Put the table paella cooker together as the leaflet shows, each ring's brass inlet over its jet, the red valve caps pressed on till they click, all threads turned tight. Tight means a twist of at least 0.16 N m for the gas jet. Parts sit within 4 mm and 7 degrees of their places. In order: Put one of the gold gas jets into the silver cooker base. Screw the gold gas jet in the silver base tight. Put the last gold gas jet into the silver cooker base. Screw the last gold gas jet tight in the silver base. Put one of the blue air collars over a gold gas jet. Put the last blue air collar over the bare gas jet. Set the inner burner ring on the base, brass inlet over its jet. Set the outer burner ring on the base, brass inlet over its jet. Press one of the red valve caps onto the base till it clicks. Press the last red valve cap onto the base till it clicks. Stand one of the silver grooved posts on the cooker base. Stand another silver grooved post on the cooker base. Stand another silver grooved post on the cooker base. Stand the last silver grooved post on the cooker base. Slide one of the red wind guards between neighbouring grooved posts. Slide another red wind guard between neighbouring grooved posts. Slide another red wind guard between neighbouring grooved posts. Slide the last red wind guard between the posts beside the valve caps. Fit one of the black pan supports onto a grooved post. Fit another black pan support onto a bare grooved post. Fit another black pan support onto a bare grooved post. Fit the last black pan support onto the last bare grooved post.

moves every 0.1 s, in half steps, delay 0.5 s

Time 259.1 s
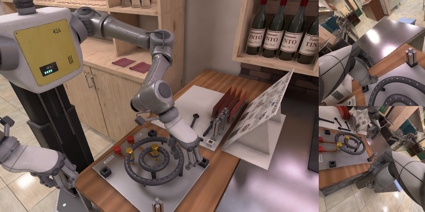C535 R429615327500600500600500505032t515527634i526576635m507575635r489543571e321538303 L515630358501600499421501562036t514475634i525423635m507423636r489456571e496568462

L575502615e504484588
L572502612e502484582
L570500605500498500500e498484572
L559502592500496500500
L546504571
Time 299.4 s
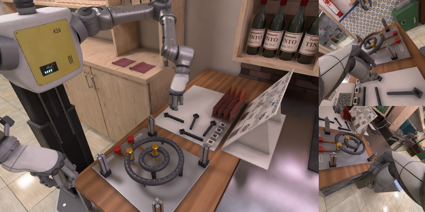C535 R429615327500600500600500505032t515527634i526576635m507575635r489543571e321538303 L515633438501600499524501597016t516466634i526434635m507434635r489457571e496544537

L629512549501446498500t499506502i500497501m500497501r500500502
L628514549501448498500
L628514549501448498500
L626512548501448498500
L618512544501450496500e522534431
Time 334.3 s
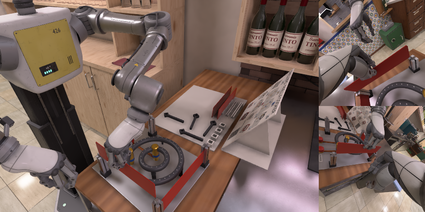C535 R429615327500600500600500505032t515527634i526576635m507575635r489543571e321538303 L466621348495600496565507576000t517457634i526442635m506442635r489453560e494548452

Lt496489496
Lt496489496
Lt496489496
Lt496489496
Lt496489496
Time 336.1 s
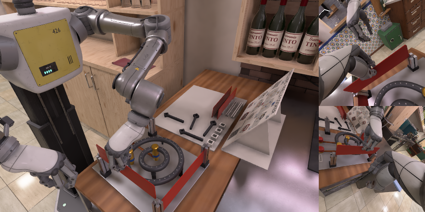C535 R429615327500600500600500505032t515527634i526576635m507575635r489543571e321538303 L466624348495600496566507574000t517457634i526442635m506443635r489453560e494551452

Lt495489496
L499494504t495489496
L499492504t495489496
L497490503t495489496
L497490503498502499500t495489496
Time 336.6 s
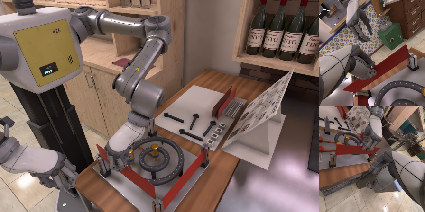C535 R429615326500600500600500505032t515527634i526576635m507575635r489543571e321538303 L466624348495600496567507574000t517457634i526442635m507443635r489453560e494551452

Lt495489496
Lt495489496
Lt495489496
Lt495489496
Lt495489496
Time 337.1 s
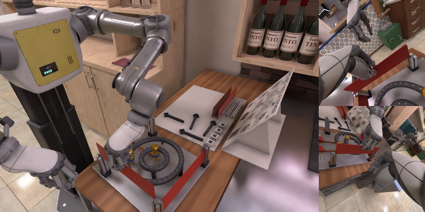C535 R429615327500600500600500505032t515527634i526576635m507575635r489543571e321538303 L466623349495600496567507574000t517457634i526442635m507443635r489453560e494551452

L497496503t495489496
Lt495489496
Lt495489496
Lt495489496
Lt495489496
L499500502t495489496i499504499
L499500502499500498500t495489496
L497500503t495489496
L497502503t495489496i499505498
L499506504t495489496
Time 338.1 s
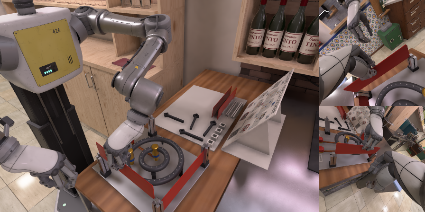C535 R429615327500600500600500505032t515527634i526576635m507575635r489543571e321538303 L465623349495600495567507574000t517457634i526442635m507443635r489453560e494551452

L499508504t495489496
L499508504t495489496
L499506504t495489496
L499502504t495489496
Lt495489496
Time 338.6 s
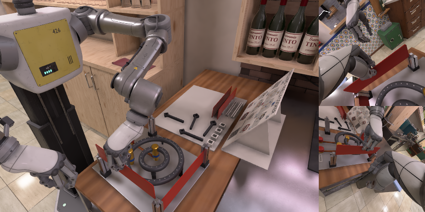C535 R429615327500600500600500505032t515527634i526576635m507575635r489543571e321538303 L465624348496600495567507574000t517457634i526441635m507443635r489453560e494551452

Lt495489496
Lt495489496
L499504504t495489496
L499518504t495489496
L498532506498498499500t495489496
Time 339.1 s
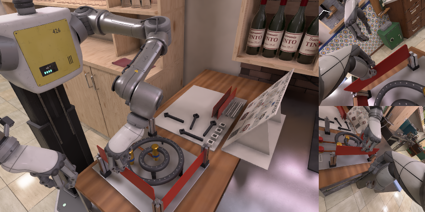C535 R429615327500600500600500505032t515527634i526576635m507575635r489543571e321538303 L465626348496600495567507574000t517457634i526442635m507443635r489453560e494552452

L498540506t495489496e495526495
L499544504t495489496e492528491
L499546504t495489496e491534489
L499544504t495489496e490536491
L499540504t495489496e490532491
L499528502t495489496
L497520503t495489496
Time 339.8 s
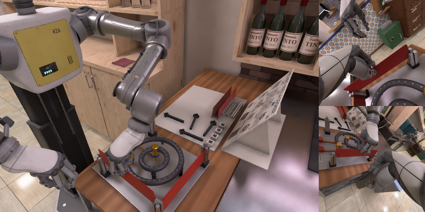C535 R429615327500600500600500505032t515527634i526576635m507575635r489543571e321538303 L465632349496600494567507574000t517457634i526442635m507443635r489453560e494556452

L497512503t495489496
L499506502t495489496
L499502502t495489496
Lt495489496
Lt495489496i499504499
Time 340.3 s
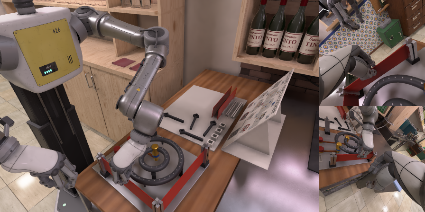C535 R429615327500600500600500505032t515527634i526576635m507575635r489543571e321538303 L466643348496600494567507574000t517457634i526442635m507443635r489453560e492563450

Lt495489496
Lt495489496
L499498504t497494498i499502499m500503499
Lt500499500i500500499m500501500
Lt500501500i500499500m500499500
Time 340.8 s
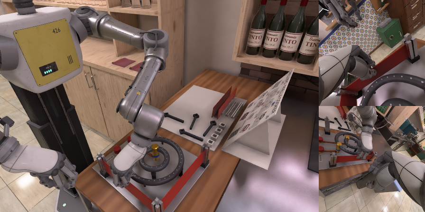C535 R429615327500600500600500505032t515527634i526576635m507575635r489543571e321538303 L466645348496600494567507574000t517457634i526442635m507443635r489453560e491565450

hold
Lt500500499i500499500m500499499
Lt500501500i500498500m500498500
Lt499504500i500495500m500495500
Lt499506500i500495500m500494500r500502505
Lr500503507
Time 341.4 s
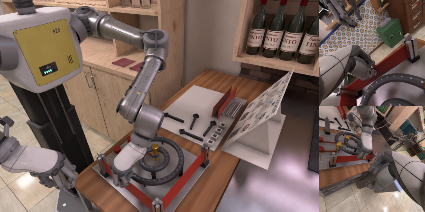C535 R429615327500600500600500505032t515527634i526576635m507575635r489543571e321538303 L466645348496600494567507574002t517459634i526440635m507442635r489453560e491565450

Lt500502500r500503507
L497488503r500501506
L497466503
L507448512500496500500r500500503
L526440532500490500500
L550452558500480500500e535446560
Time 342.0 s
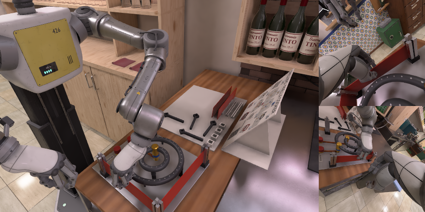C535 R429615327500600500600500505032t515527634i526576635m507575635r489543571e321538303 L466645348496600494567507574013t516464634i526435635m507435635r489455565e491565450

L572476583500472500500e539448582
L585498597502466501500
L589506602502464501500
L588506600502464501500
L588506600502464501500e517478592
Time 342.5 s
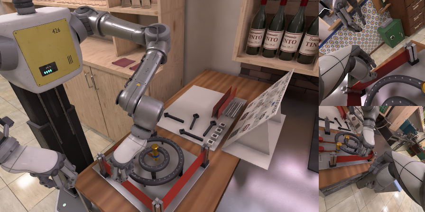C535 R429615326500600500600499505032t515527634i526576635m507575635r489543571e321538303 L467637351497600494564507576014t516464634i526435635m507435635r489456571e495558454

L587506602502464499500e512482589
L587506602502464499500e507490591
L587506602502464501500
L590508600502464501500
L590506600502464501500
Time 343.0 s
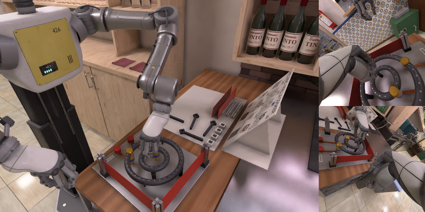C535 R429615327500600500600500505032t515527634i526576635m507575635r489543571e321538303 L489635373499600494540506592014t516464634i526435635m507435635r489456571e503547478

L588506600502464501500
L588506600500462500500
L588506600501462498500
L588506600502464499500e486502558
L590506600502464501500e486496548
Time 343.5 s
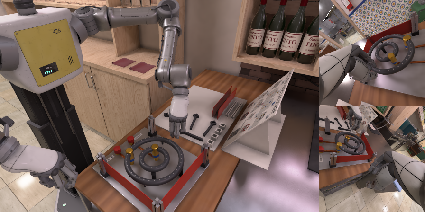C535 R429615327500600500600500505032t515527634i526576635m507575635r489543571e321538303 L512636399500600495509505600014t516464634i526435635m507435635r489456571e505546503

L590506599502464501500e488496542
L590506599502464501500e488502536
L589504598502464501500e489502530
L588506600502462501500e491504524
L589504598502462499500e494504515
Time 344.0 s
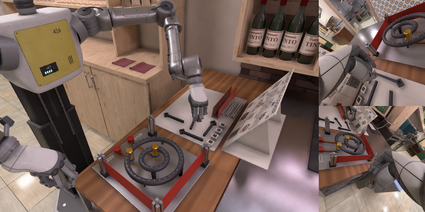C535 R429615327500600500600500505032t515527634i526576635m507575635r489543571e321538303 L535638424501600497476504597014t516464634i526435635m507435635r489456571e501548523

L590506599502464499500
L587504596502466499500
L584502591500466500500
L573504579500470500500
L557506564502476499500
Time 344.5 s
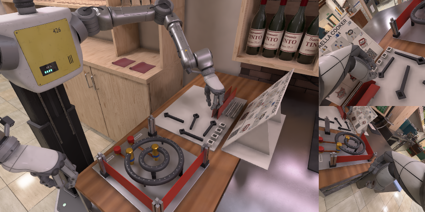C535 R429615327500600500600500505032t515527634i526576635m507575635r489543571e321538303 L558640449500600498446502584014t516464634i526435635m507435635r489456571e498547533

L537508544502484499500e507512483
L523508523502490499500
L510508509
L501506504
L499502502
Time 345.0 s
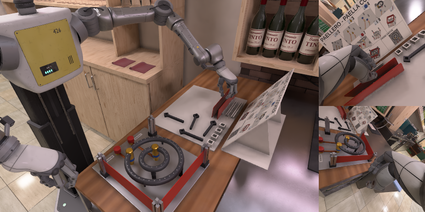C535 R429615327500600500600500505032t515527634i526576635m507575635r489543571e321538303 L580642473500600498424501564014t516464634i526435635m507435635r489456571e497549535

hold
L496500499
hold
hold
hold
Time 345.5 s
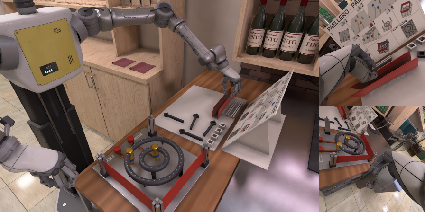C535 R429615327500600500600500505032t515527634i526576635m507575635r489543571e321538303 L586644479500600500419500558014t516464634i526435635m507435635r489456571e498551533

hold
hold
L494498498
L495498496
hold
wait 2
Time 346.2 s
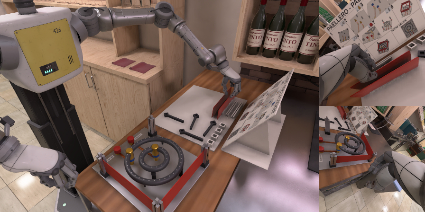C535 R429615327500600500600500505032t515527634i526576635m507575635r489543571e321538303 L586645479500600500419500558014t516464634i526435635m507435635r489456571e498551532

L500508500
L501518498
L501522496
L500516500
L498512499
L496510501
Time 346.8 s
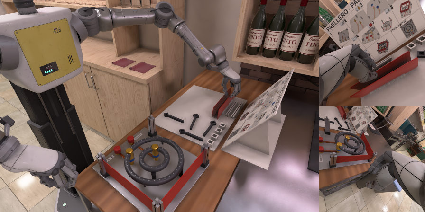C535 R429615327500600500600500505032t515527634i526576635m507575635r489543571e321538303 L586645479500600500419500558014t516464634i526435635m507435635r489456571e498551532

L496508501
L498506501
L498504501
hold
hold
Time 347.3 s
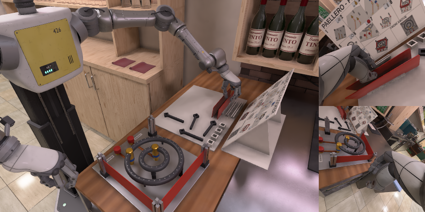C535 R429615327500600500600500505032t515527634i526576635m507575635r489543571e321538303 L587650478500600500419500558014t516464634i526435635m507435635r489456571e499555530

hold
Lt500497500i500503500m500503500
Lt501496500i500505500m500504500
Lt501496500i500505500m500504500
Lt501496500i500505500m500505500
Lt500501500i500505500m500505500
Li500505500m500505500
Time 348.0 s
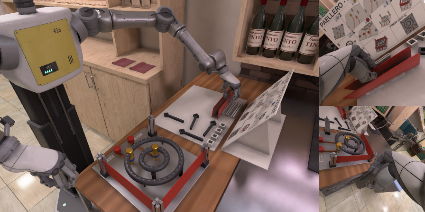C535 R429615327500600500600500505032t515527634i526576635m507575635r489543571e321538303 L587651479500600500419500558014t516464634i526435635m507435635r489456571e499556530

Lt500498500i499501500m499500500
Lt501491498i499503498m499502498r500500498
Lt501487496i498504497m499503497r500500497
Lt501488496i499506497m500505497r500500497
Lt500489497m500505498r500500497
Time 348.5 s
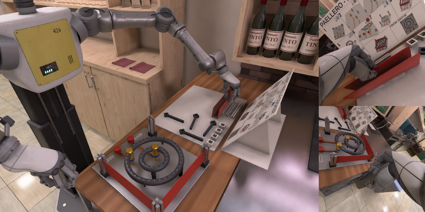C535 R429615327500600500600500505032t515527634i526576635m507575635r489543571e321538303 L587651479500600500419500558002t517460634i526442636m507441635r489456571e499556530

Lt500490497i499507498r500500497
Lt500490497r500500497
Lt500490497r500500497
Lt500490496r500499497
L496486499t500489496r500499497
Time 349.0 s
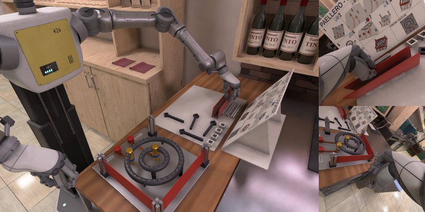C535 R429615327500600500600500505032t515527634i526576635m507575635r489543571e321538303 L587652479500600500419500558000t517458634i525443635m506443634r489456569e499556530

L496464499t500489496r500499497
L496440499t500489496i498506497r500499498
L492424498500502500500t500489497e499452512
L482410489500508500500t500489496i498505498r500498499
L466398472500518500500t500489496
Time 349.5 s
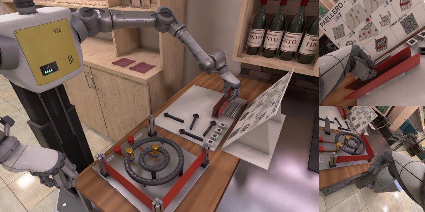C535 R429615327500600500600500505032t515527634i526576635m507575635r489543571e321538303 L587651479500600500419500558000t517458634i526444635m507443634r489456564e499556530

L444408449498530499500t500489496
L421438426498546499500t500490497
L407466411498556501500t499490497
L403480404498558501500t499490497e503494490
L401484403498560501500t499489496i499507497e510498478
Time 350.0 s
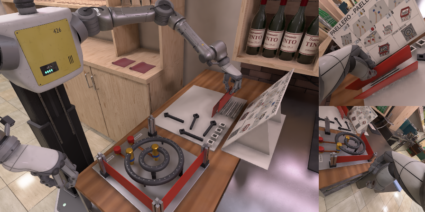C535 R429615327500600500600500505032t515527634i526576635m507575635r489543571e321538303 L586637478501600500420501560000t517458634i525443635m507443635r489454561e497547534

L401484403498560499500t499489496
L400482405498560501500t499489496
L398482405498560501500t499488496i499506498
L400484405498560501500t499488496e519520454
L401484403498560501500t499488496e523518440
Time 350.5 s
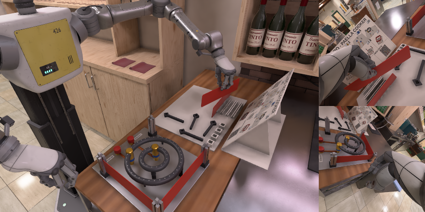C535 R429615327500600500600500505032t515527634i526576635m507575635r489543571e321538303 L567623459501600498448502585000t517458634i525443635m507443634r489453560e495539538

L401484403497560503500t499488496i498506498e524520432
L401484403497560503500t499488496e524524422
L402484406497558503500t499488496e522526417
L407484409498556501500t499489496e519528412
L420492423498548501500t499489496e516524415
